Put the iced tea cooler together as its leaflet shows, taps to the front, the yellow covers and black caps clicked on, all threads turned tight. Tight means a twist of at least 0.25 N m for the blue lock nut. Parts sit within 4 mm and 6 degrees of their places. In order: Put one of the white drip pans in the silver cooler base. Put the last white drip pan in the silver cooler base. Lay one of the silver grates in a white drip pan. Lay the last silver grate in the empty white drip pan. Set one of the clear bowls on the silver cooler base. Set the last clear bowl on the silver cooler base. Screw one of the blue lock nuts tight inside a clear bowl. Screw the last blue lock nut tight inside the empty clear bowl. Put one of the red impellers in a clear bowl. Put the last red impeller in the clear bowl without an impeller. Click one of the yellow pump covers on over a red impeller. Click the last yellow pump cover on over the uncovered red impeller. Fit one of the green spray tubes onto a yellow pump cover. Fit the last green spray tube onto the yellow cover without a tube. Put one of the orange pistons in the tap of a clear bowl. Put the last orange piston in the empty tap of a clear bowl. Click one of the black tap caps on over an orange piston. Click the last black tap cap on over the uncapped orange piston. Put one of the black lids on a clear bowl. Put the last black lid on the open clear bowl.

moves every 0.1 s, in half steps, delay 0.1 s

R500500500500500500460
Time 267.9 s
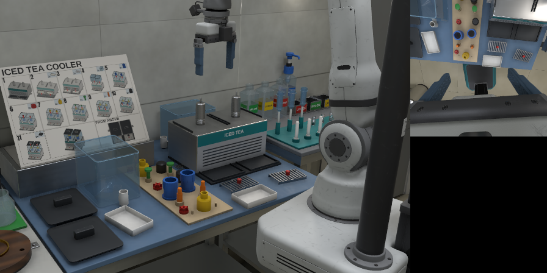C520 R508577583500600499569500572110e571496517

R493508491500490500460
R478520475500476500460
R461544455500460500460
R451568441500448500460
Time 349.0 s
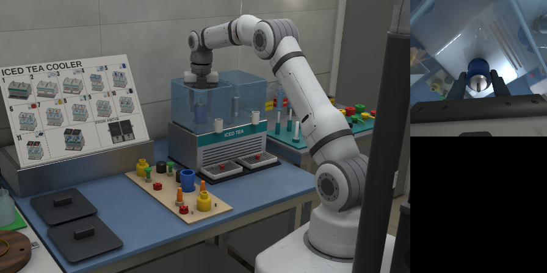C520 R499626646500600499600500496045e546550567

R496500499500620502500
R496500499500622502500
R496500499500622502500
R496500499500622502500
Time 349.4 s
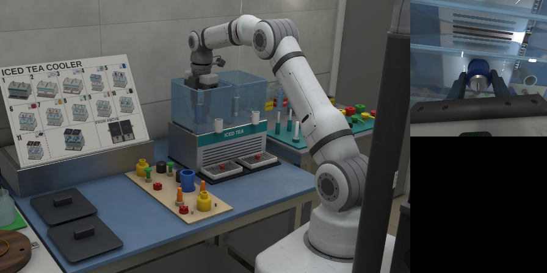C520 R499626646500600499566499425045e546550567

R496500499500622502500
R496500499500622502500
R496500499500620502500
R496500499500620502500
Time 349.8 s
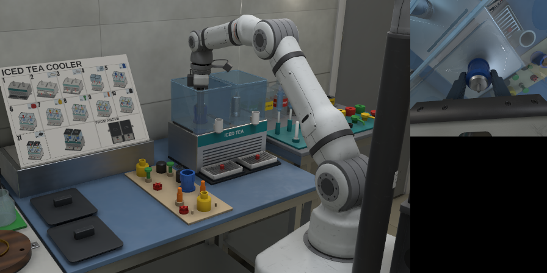C520 R499626646500600499490499401045e546550567

R496500499500600502500
R496500501500558502500
R496500501500522502500
hold
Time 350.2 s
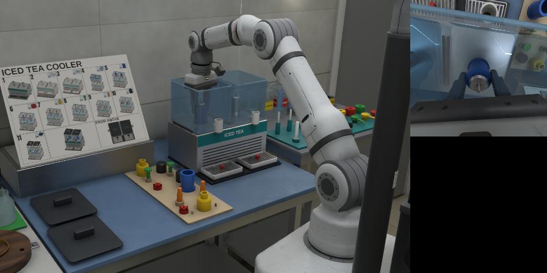C520 R499626645500600499432499426045e546550567

hold
R500500500500500500500
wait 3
R500500500500500500510
hold
hold
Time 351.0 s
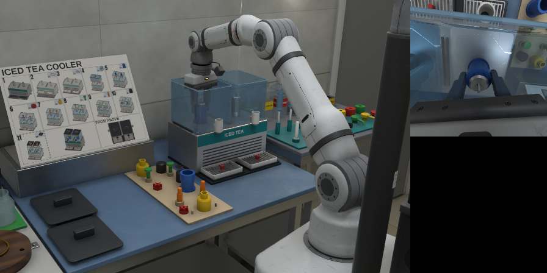C520 R499626645500600499431499427045e546550567

hold
hold
R498500500500470500500
R496500501500426502500
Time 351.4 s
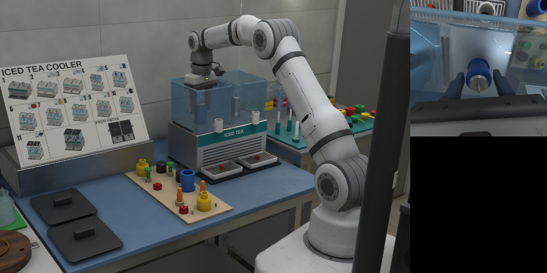C520 R499626645500600499431499427055e546550567

R496498499500392502500
R500498500500382500500
R500498500500382500500
R500500500500382500500
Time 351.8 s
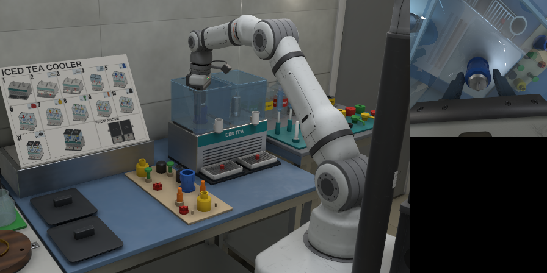C520 R498626645499600499487499401055e546550567

R500500500500382500500
R502500500502382500500
R500500500502382500500
R500498498500382500500
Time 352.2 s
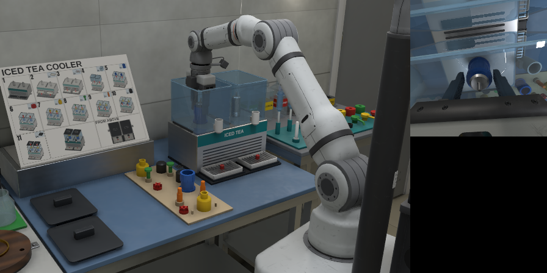C520 R498626646500600499563500422055e546551567

R500498498500382500500
R500500500500382500500
R500500500500382500500
R500500500500382500500
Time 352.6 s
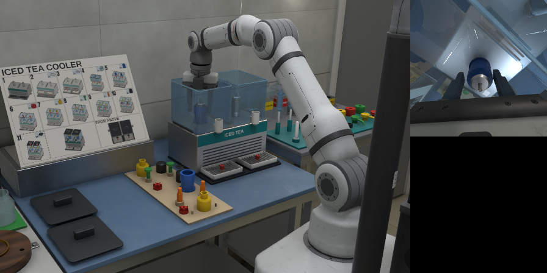C520 R498626645500600499600500492055e546550567

R500500500500382500500
R502500500500382500500
R502498500500382500500
R500500500500382500500
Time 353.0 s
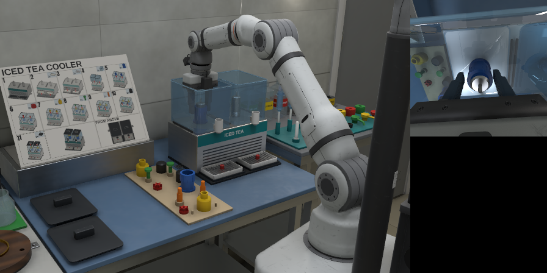C520 R498626645500600499574501567055e546551567

R500498500502382500500
R500500500502382500500
R500498500500382500500
R500500500500384500500
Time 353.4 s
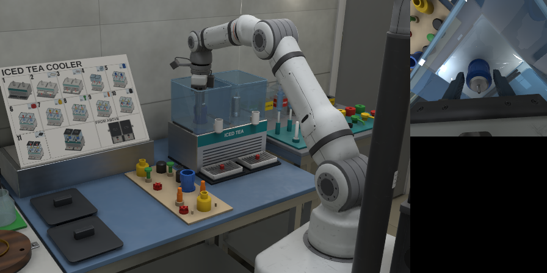C520 R498626645500600500502500600055e546550567

R500500500500384500500
R500500500500382502500
R500498500500382500500
R500500500500382500500
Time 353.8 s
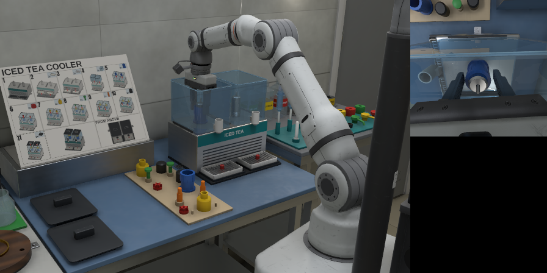C520 R498626645499600499429500571055e546551567

R500500498502382500500
R500500500500382502460
R502498500500412500460
R502498500500454500460
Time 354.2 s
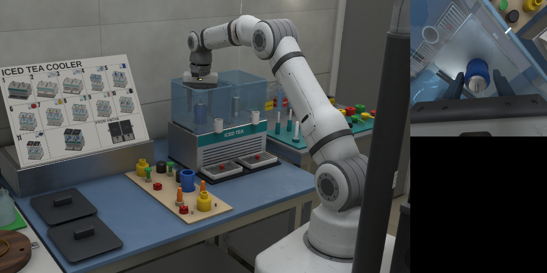C520 R498626645500600499400499497051e546551567

R496500501502516500490
R496500501500572500490
R496500501500608500490
R496500501500620500500
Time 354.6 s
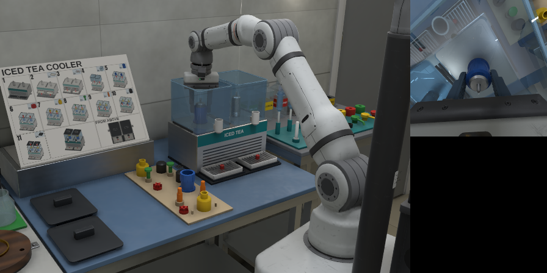C520 R499626645500600499400500498045e546551567

R496500501500620500500
R496500501500620500500
R496500501500622500500
R496500501500622500500
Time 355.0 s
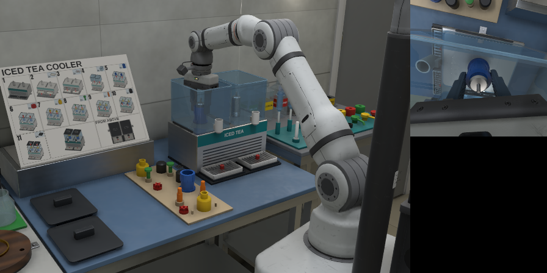C520 R499626645500600499429500570045e546550567

R496500501500622500500
R496500499500622500500
R496500499498622500500
R496500499498622500500
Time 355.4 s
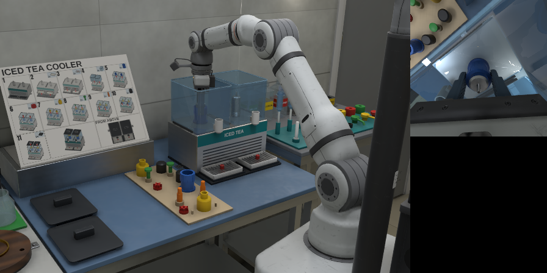C520 R499627646500600500503500600045e546550567

R496500499498622500500
R496500499498620500500
R496500499498620500500
R496500499498622502500
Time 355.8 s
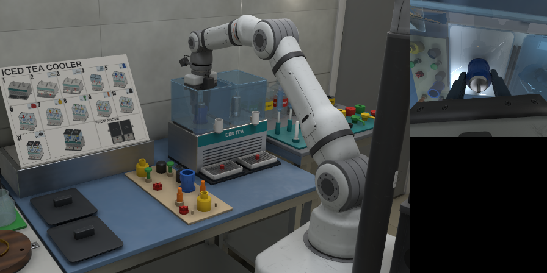C520 R499627646500600500575500566045e546550567

R496500499498622502500
R496500499498622502500
R496500499498622502500
R496500499498622502500
